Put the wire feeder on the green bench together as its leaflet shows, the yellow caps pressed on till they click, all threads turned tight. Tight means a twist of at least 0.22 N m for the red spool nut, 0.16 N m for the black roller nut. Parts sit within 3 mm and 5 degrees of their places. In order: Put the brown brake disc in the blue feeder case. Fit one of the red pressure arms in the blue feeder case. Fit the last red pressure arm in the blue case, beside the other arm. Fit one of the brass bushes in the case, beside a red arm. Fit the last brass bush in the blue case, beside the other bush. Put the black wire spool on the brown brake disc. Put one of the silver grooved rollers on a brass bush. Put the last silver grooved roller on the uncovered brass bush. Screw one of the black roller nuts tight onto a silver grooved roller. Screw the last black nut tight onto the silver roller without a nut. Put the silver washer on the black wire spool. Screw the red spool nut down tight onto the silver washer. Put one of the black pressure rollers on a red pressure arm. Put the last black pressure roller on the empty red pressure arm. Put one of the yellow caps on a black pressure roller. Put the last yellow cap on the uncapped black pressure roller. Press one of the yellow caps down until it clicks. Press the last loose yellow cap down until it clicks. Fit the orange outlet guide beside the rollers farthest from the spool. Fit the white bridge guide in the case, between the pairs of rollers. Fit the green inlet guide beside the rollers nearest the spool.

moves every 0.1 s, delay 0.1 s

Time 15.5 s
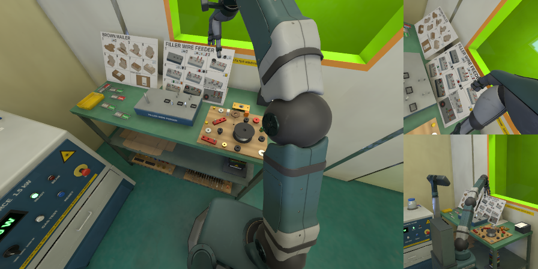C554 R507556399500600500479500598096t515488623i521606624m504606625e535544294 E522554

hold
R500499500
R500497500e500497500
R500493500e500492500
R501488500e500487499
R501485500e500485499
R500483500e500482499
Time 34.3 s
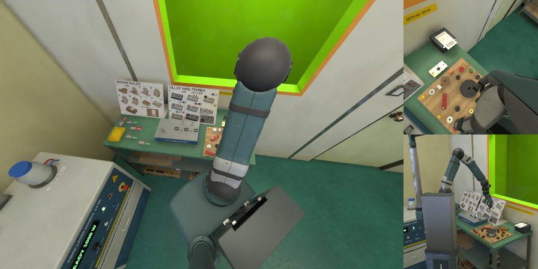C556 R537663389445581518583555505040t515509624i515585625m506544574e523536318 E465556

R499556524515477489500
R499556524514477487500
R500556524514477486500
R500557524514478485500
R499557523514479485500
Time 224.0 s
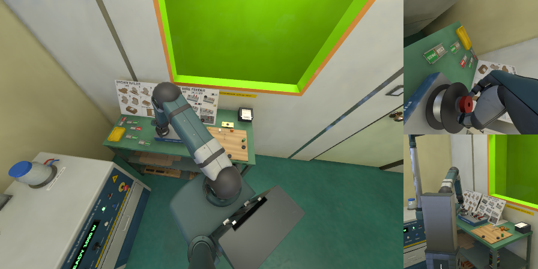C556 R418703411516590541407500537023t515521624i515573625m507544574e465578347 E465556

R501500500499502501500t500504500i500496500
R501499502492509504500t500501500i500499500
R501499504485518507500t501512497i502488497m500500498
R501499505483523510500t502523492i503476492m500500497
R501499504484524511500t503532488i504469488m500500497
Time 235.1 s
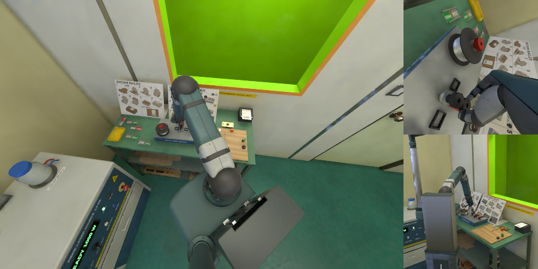C556 R453708421534588533412517545013t515526624i515565626m506544566e480577355 E465556

R500515500
R500512500
R500506500
hold
hold
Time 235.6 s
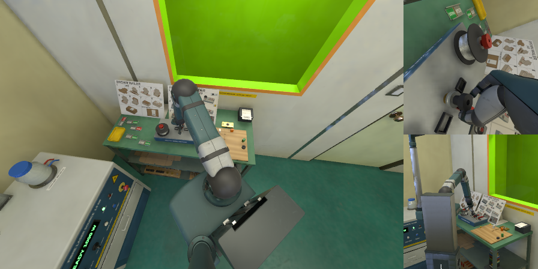C556 R453713421534588533412517545013t514526624i515565626m506543567e479582357 E465556

hold
Rt501503499i500497499
Rt501500500i500501500
Rt500498500i500502500
Rt500496500i500504500
Rt500494500i500508500m500500502
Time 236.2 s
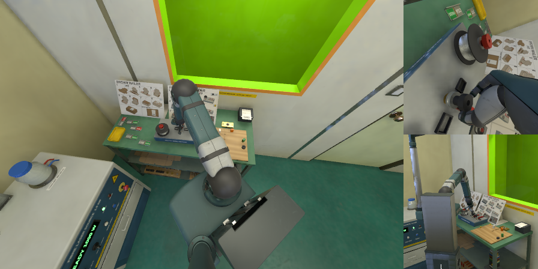C556 R453713421534588533412518545016t514524624i515566626m506544567e479582357 E465556

Rt501494500i500506500
Rt501498500m500500502
Rt501502500i500500499m500500505
R500491500
R500475500
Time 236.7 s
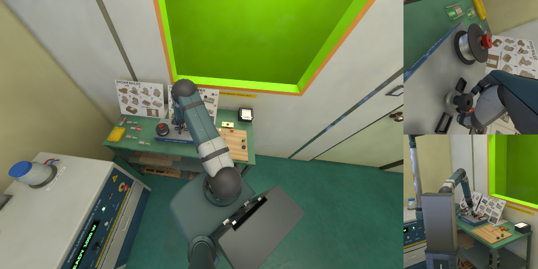C556 R453713421535588533412518545022t515520624i515572625m506543572e479582357 E465556

R505461498501501500500
R515455494501502500500
R530467487501505501500
R547489480502508501500
R558508476502510501500
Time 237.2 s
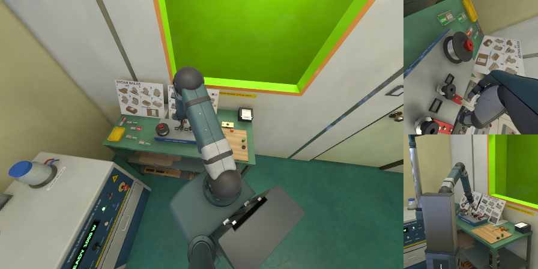C556 R464696416535588533415515551021t515522624i515572625m506543574e486565351 E465556

R562515475502511501500
R562516475502512501500
R562516475503512501500
R563516475503513500500
R563517475503514500500
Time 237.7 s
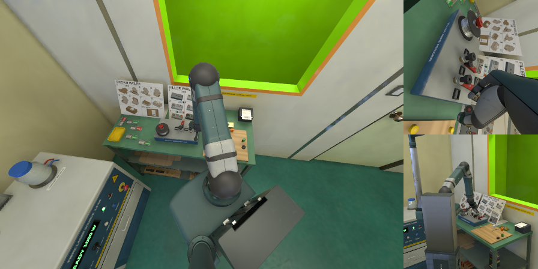C556 R494704402540587529427510568021t515522624i515572625m506543574e499567356 E465556

R563517475503515500500
R563516475503516500500
R563516475503517500500
R563516475503517500500
R563516475503518500500
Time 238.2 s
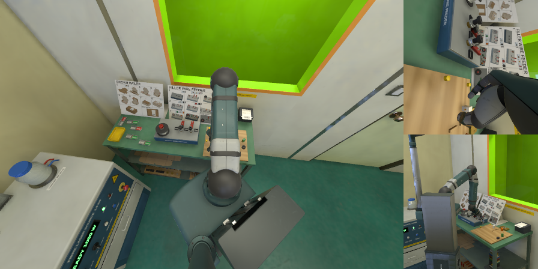C556 R525712389546586522449505586021t515522624i515572625m506543574e519576362 E465556

R563516474502519499500
R563516474502519499500
R564516474503519499500
R559515477503518499500
R551513479502516499500
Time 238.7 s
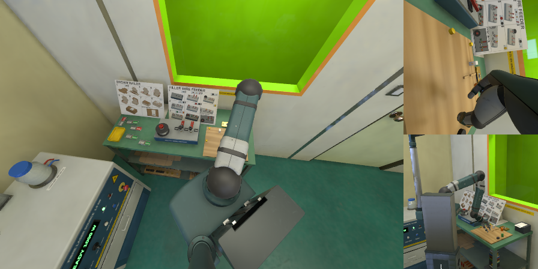C556 R553720377551585511477502597021t515522624i515572625m506543574e540585361 E465556

R537509485502511499500
R519504492
R506501498500501499500
hold
R501500500
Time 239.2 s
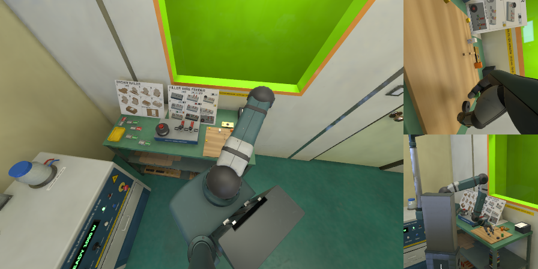C556 R565723371553585506490500599021t515522624i515572625m506543574e552590357 E465556

hold
R502499501t500498500i500502500
R509498507500500499500
R518496514501501497500t500498500
R524495520501501497500
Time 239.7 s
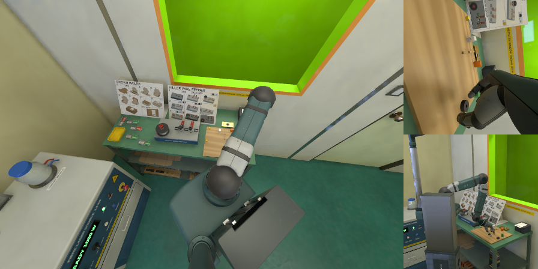C556 R567722373554584505490500599023t515520624i515574625m506543574e553589357 E465556

R525498521500500497500
R518508516500500497500
R510518508
R504521503
R501519501
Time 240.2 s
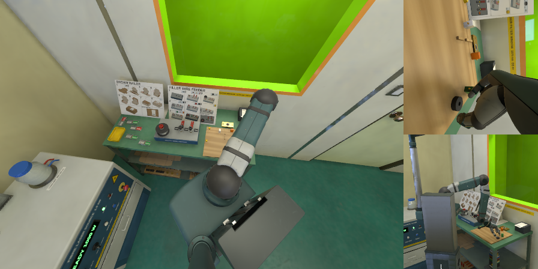C556 R577727381558581506490500600024t515520624i515574625m506543574e556594356 E465556

R499512500
hold
hold
Rt501506500i500496500
hold
Ri500496500
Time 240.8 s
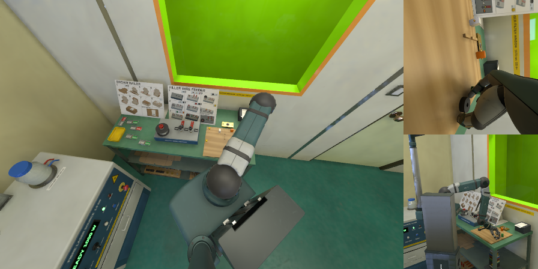C556 R576730381558581506490500600022t514521625i515573625m506543574e557597357 E465556

Rt501505500i500496500
Rt501505500i500496500
Rt501505500i500496500
Rt501506500i500496500
Rt501501499i500496500
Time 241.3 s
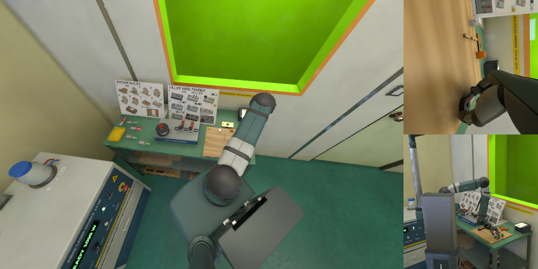C556 R576730381558581506490500600014t514526625i515568625m507543574e557597357 E465556

Ri500498500
Rt501506498i500497499
R500498500t501508499m500500497
R500488500t500507499
R497476501500499500500t500504499i501496499m500500497
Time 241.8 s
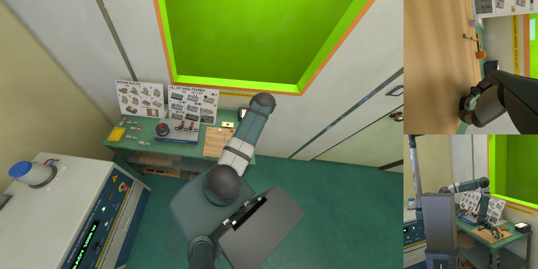C556 R576729381558581506490500600012t515528624i515567625m507544572e556595356 E465556

R484471505499495500500m500500497
R470471510498491500500
R456475515498487499500
R447479518498484499500t500505499i500495499m500500499
R443482519497483499500m500500499
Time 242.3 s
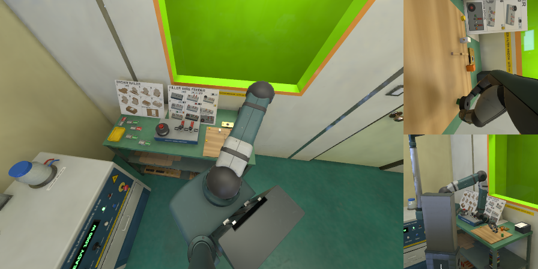C556 R566717385557581511479502598012t515528624i516567625m507544569e547583357 E465556

R443483520497483499500t500506499i500494499m500501498
R442482520498483499500t500507499i501493499m500501498
R441482520498483499500m500501498
R441482521497483499500m500500498
R441483521497483499500
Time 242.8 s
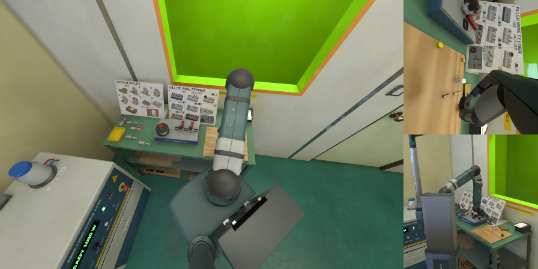C556 R534706396553581525448507585012t515528624i516566626m507545566e522570358 E465556

R440483520498483499500
R440482520498484499500
R440482520498484499500
R441482520498485498500
R441482520498485498500
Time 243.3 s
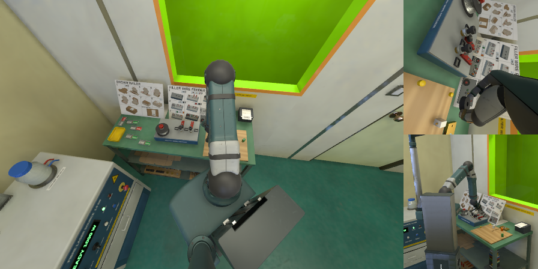C556 R505698407547581536427513567012t515528624i516567626m507544565e504562353 E465556

R441482521499486498500
R441486520499487499500
R444493518498488499500
R459514513499491499500
R475533507
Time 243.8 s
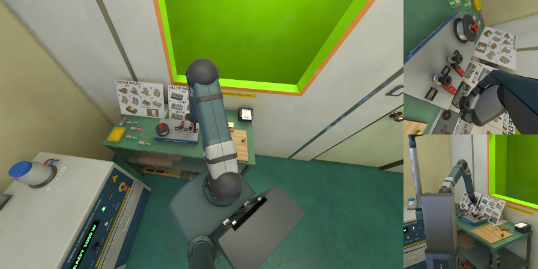C556 R478691418540580544414517548012t515528624i516567626m507544565e492563351 E465556

R489542502500498500500
R495537500
R498523499
hold
Rt500505499
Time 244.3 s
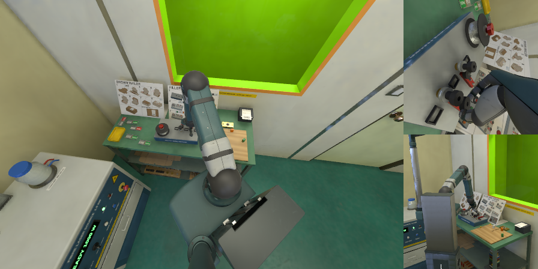C556 R473708419539580545413518545012t515528624i516567626m507544565e488575358 E465556

Rt500503500i500496499m500500501
R500501499m500500502
R501505499
R501510499t501505499m500500502
R501514500
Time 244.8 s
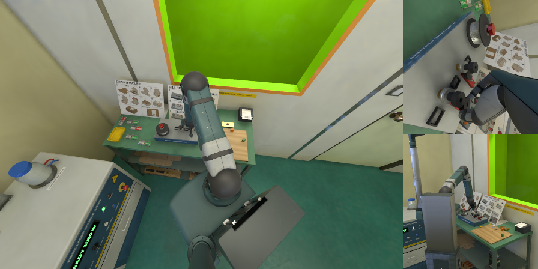C556 R473708419539580545413517545013t514527625i515566625m507544566e488576358 E465556

R500514500
R500510500
hold
R500501500
hold
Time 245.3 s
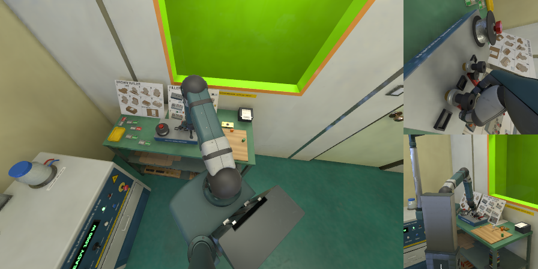C556 R473713419539580545413517545013t513527625i515566625m507544568e487580360 E465556

Rt502505499
Rt501502500i500499500
Rt500499500i500502500
Rt500497500i500504500
Rt501496500i500506500
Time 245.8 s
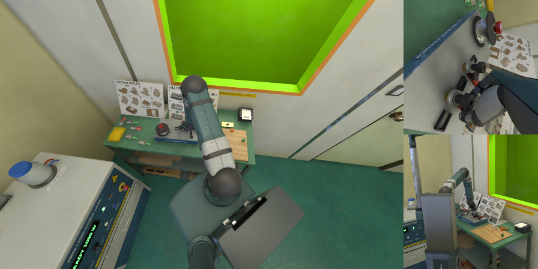C556 R473713419539580545412517545016t512525625i515567625m507544568e487580360 E465556

R501501500i500504500
Rt501498500
Rt501498500
R501497500t500499500
R501482500t501500500m500500502
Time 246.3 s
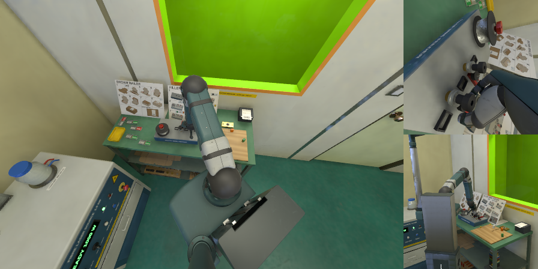C556 R473714419539580545413517545022t513521625i515572625m507544568e488580360 E465556

R501466499500501501500m500499504
R507458491499503502500t501501500m500499505
R517463479498506503500t501501500
R528484466498511506500m499500503
R536508456497515508500
